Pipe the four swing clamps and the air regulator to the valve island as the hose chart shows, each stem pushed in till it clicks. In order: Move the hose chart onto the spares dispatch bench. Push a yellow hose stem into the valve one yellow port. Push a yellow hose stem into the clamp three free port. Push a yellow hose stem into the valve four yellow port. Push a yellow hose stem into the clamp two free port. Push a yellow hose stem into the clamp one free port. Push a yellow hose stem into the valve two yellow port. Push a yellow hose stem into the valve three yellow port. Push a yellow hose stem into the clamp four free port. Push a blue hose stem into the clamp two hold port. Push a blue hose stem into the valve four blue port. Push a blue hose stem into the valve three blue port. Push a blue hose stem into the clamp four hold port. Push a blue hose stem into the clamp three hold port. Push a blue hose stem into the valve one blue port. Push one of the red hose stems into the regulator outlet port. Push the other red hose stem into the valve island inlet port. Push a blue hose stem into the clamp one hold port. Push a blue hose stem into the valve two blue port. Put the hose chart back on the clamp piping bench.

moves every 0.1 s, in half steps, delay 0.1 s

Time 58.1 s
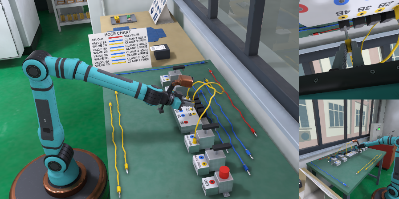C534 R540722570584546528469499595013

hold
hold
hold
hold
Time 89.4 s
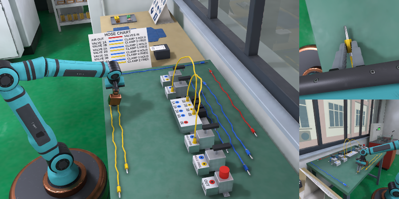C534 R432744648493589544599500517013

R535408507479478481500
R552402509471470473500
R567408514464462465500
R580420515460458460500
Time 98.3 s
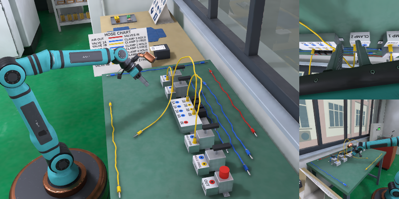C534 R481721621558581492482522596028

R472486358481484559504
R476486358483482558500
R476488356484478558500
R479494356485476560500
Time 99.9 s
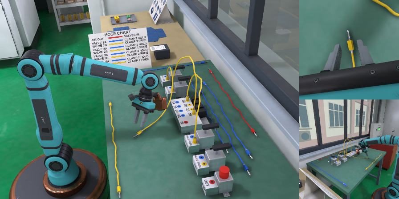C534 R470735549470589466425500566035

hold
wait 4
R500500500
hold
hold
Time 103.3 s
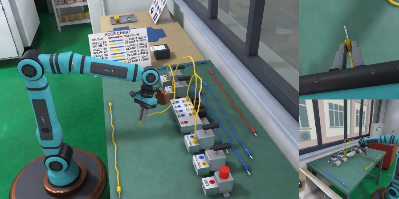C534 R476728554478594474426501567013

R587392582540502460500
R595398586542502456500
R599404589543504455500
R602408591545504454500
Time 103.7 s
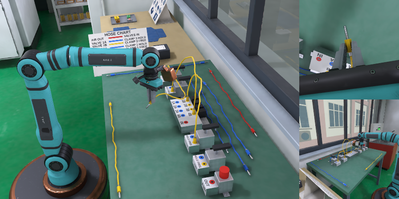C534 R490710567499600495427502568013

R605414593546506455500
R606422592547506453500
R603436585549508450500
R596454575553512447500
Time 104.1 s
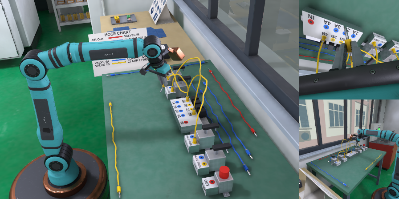C534 R508695583524595520430503571013

R579488554552516447500
R565524529551522445500
R552564503545526448500
R546596486538530454500
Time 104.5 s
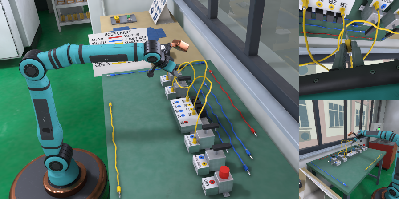C534 R522691594552574542436501577013

R549616478527532464500
R555622480520530471500
R553614486511524480500
R546598492506518487500
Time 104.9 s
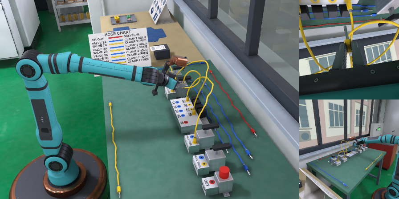C534 R531708592574550544450499586013

R531572497502512492500
R516546499
R506522501
R500508500
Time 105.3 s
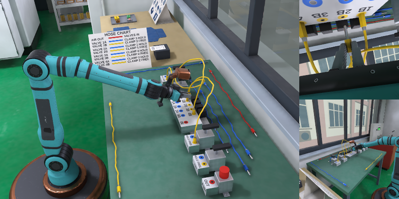C534 R538722591581545538457500590013

hold
hold
hold
hold
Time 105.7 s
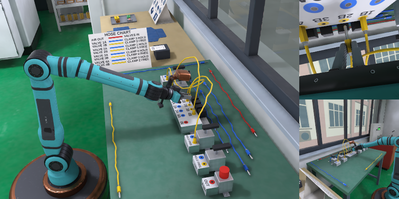C534 R538724591581545538457500591013

R498504500
R500512502
R500520502498498500500
R498522500
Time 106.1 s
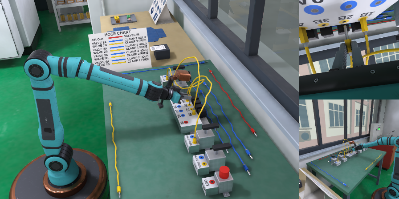C534 R538725591581545538457500591013

R498514500
R498506500500500500500
R498500500
hold
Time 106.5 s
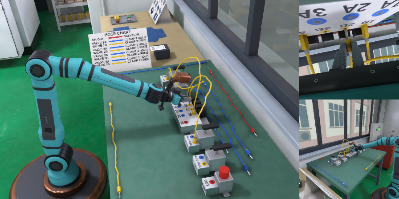C534 R538728591581545539457500590013

hold
R498512500
R498526500
R498538500
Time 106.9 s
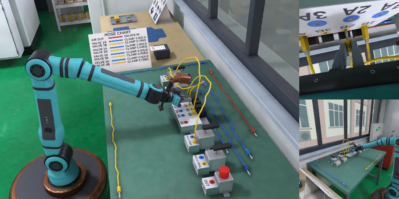C534 R538729591581545538457500590013

R498548500
R500552500
R500558500
R500556500
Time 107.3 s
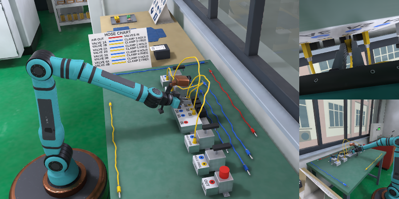C534 R538732591582541539457500590013

R500538500
R500522500
R500508502
R500500502
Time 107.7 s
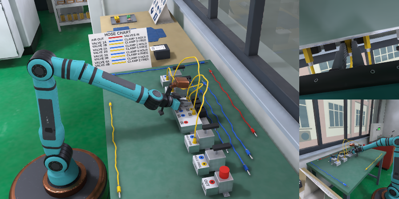C534 R538734591582541539457500590013

R500494502
R500492500
hold
hold
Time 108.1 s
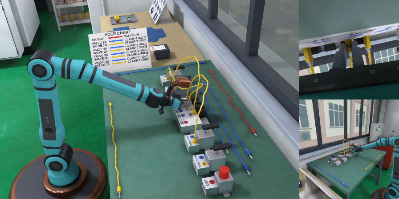C534 R538734591581545539457500590013

hold
R496496499
hold
hold
hold
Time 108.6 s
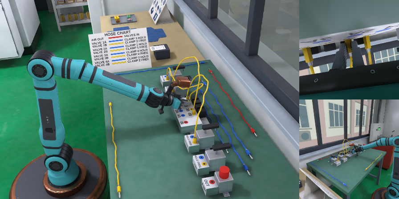C534 R538734591581545538457500590013

R498496500500500500510
hold
R496496499
R489490494
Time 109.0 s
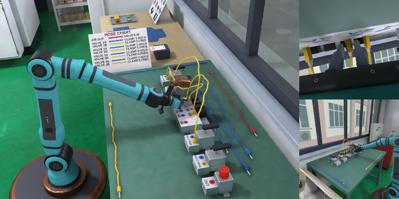C534 R538734591581545538457500590023

R476480488
R449466477
R425456467502502502500
R400448458505504509500
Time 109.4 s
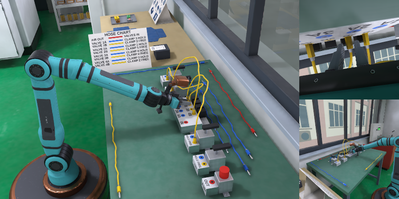C534 R535731589581545538457500590023

R386448456507506517500
R378452464510510526500
R377462472513514534500
R379470482516518543500
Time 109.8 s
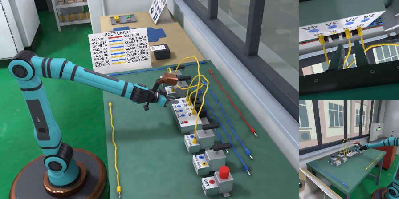C534 R517723583578550538460493591023

R382478490518522549503
R383482499520526553500
R383486509520530556500
R381488517518534557500
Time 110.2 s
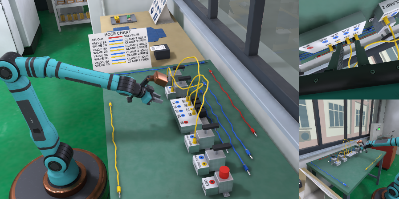C534 R497719581567565536475475593026

R382488525517538560503
R384488534516540559500
R386488539516544560500
R387488548516546560500
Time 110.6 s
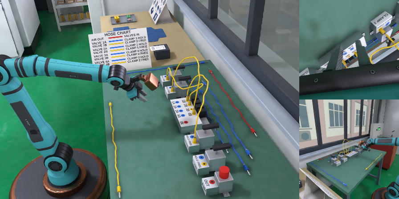C534 R478717584550581531505461592029

R388488553515548560504
R391490558516550558500
R394492561517552558500
R397498565517554557500
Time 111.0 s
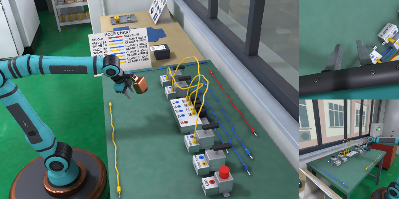C534 R459716592529592528544461581033

R398504567518556556503
R402516570520558554500
R407528568520558554500
R413546563520558551500
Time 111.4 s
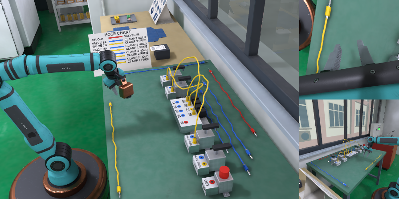C534 R442716603509595531578474557036

R421562560518554547500
R437572549515546537500
R455576538513534529500
R472564525508522516500
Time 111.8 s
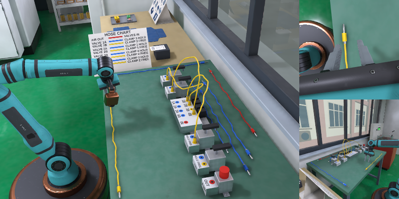C534 R429726612495591540596493527036

R484548513505510508500
R492528506
hold
hold
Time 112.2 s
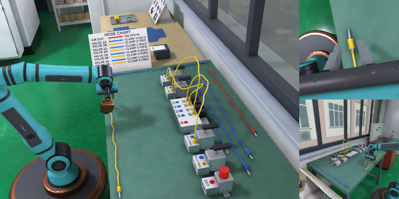C534 R425735615493589544599500517036

R499498502500500500500
hold
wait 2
R497506501500500500489
R499514502
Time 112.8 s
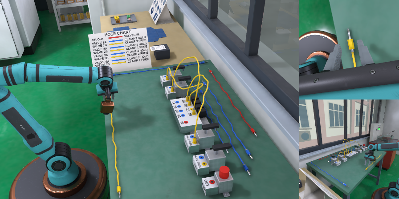C534 R425736615492589545599500517027

R499526502
R501536503500502500500
R499542504
R499544504
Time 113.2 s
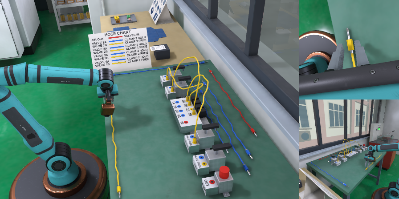C534 R426740615493589545599500517025

R499536502
R500528500
hold
hold
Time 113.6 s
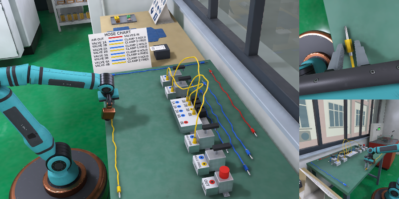C534 R426747616492589545599500516025

hold
R497498501500500500475
hold
hold
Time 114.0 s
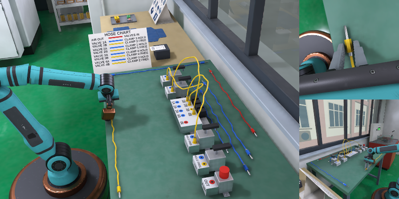C534 R426747616493589545599500516014

hold
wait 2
R500486500
R503470499499498497500
R511444493497492495500
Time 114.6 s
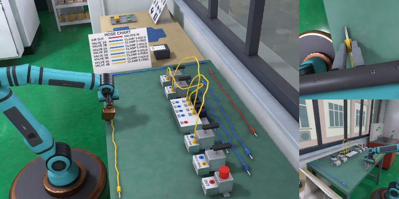C534 R426746616493589545599500516013

R523422486495484490500
R544408476490472480500
R563404467487460472500
R581414459484452464500
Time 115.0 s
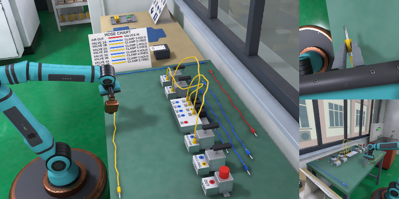C534 R431733613495591541596493527013

R593428452484446459500
R601442448482444454500
R606454447481444452500
R610464448483446449500
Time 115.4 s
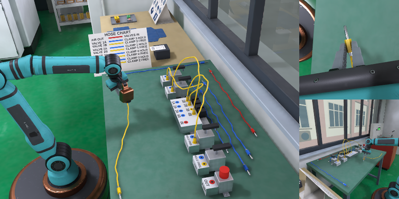C534 R447721605505595532579476557013

R612472450485448448500
R615476449484448446500
R616480450484450446500
R619480450484452445500
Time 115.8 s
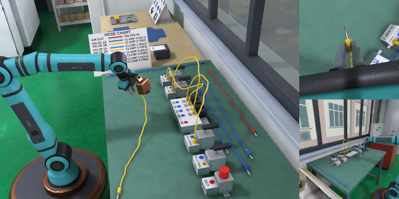C534 R466717597524593528548464580013

R622480451484456444500
R625480455484458443500
R625480457485458444500
R624482460485460444500
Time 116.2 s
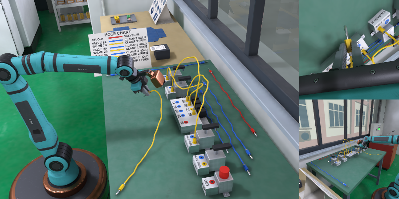C534 R487714589544585529513462592013

R625482464485464444500
R625486469485468444500
R626492475483470445500
R625502480484474447500
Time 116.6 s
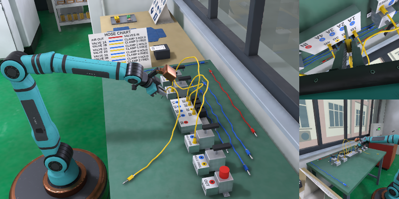C534 R508711583562571534481471594013

R624512484483478450500
R617524489485482453500
R607536494484484458500
R587546498488488466500
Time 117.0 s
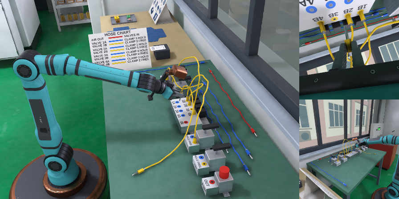C534 R529713581575555537463489592013

R565550499490492474500
R538544500495496483500
R518534499
R504520499499500496500
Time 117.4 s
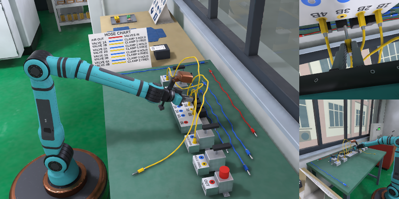C534 R540722581580546538458499591013

hold
hold
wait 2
R500504502
R500510502500498500500
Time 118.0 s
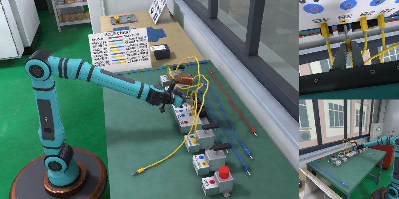C534 R540724580581545538458500591013

R500518502
R498520500
R498516500
hold
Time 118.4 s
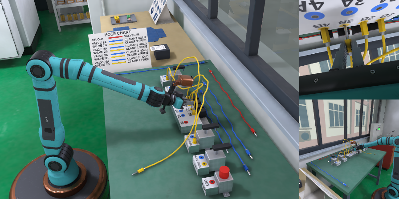C534 R540726581581545539457500590013

hold
R498498500
hold
hold
R498510500
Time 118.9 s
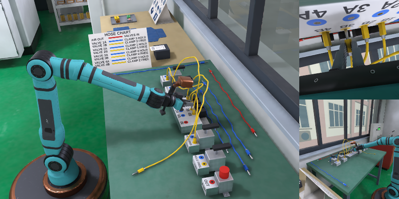C534 R540728581580545539457500590013

R498526500
R498538500
R498544500
R498548500
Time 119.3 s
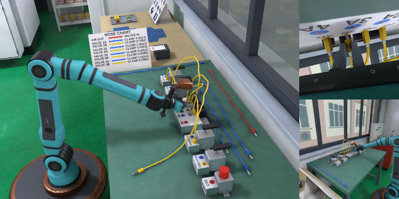C534 R540731581581544539457500590013

R500556502
R500546502
R500536502
R500524502
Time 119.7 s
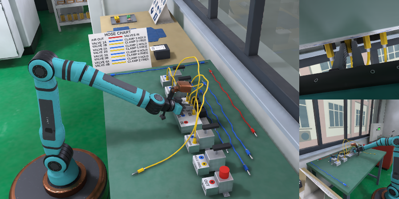C534 R540734581582541539457500590013

R500508502
R500500502
R500494502
R500492502
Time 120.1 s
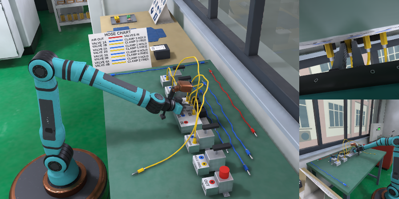C534 R540734581581544539457500590013

hold
hold
hold
hold
R498496500
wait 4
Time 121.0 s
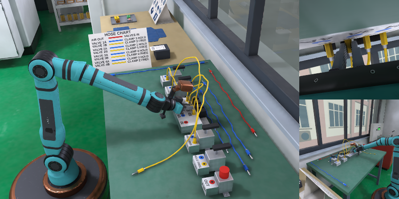C534 R540734581581545539457500590013

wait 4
R498498500500500500510
hold
hold
R498498500
R492494497
R481484493
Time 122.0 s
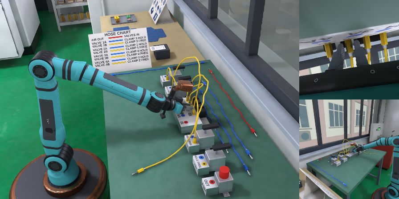C534 R540734581581545539457500590023

R461472481
R436460469
R415452451497498504500
R402448434494498509500
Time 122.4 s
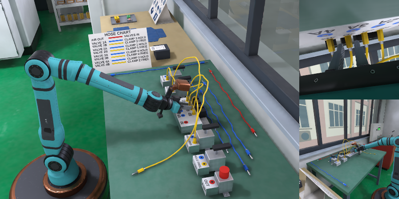C534 R535731578581545539457500590023

R399452419491494519500
R402462405487492528500
R407472392483492535503
R413480383478492542500
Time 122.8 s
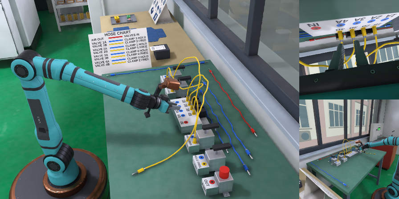C534 R519722566575553539454500589023

R419486377474492549500
R424490374469494554500
R428492372467494555504
R431492372466496556500
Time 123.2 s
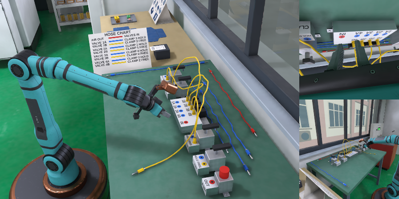C534 R503720543554578532449500586030

R432492371465498560500
R433492372463500560500
R435494373463500560504
R436496373463500560500
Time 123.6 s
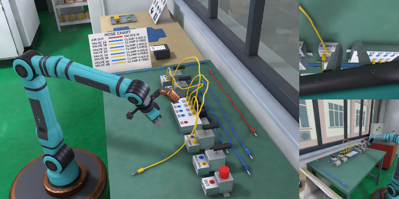C534 R493719525528594518448499586030

R438504374462500561500
R439514378462500561500
R442528382463500559500
R447544393466498554500
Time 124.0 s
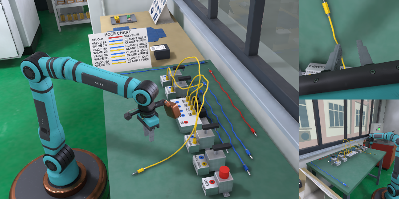C534 R483720503494600497448500586034

R455558409470498548503
R466566434479498536500
R478562456483500525500
R487550477492500514500
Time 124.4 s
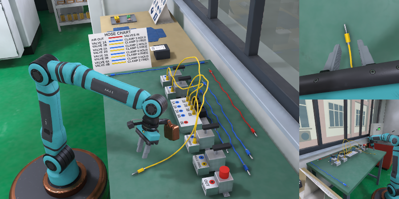C534 R475729487467592480448500585037

R495532491
hold
R500506500
hold
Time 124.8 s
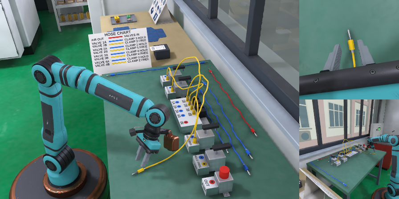C534 R473736484461589477448500586037

hold
hold
R499498502
hold
hold
R499498504
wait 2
